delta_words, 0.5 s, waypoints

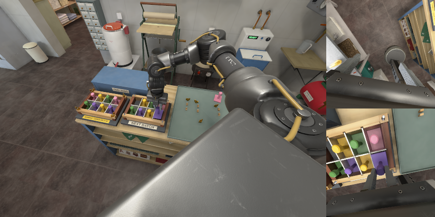R -31 601 463, 0 100 0, 98 0 -22, 24. L -603 244 -64, 0 100 0, 81 0 59, 110. Base. Head -36 53. Camera 1603, 0 80 61, 100 0 0

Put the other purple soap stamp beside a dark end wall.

R down 12 away 1 tipaway 0 close 6 L right 0 B500500500
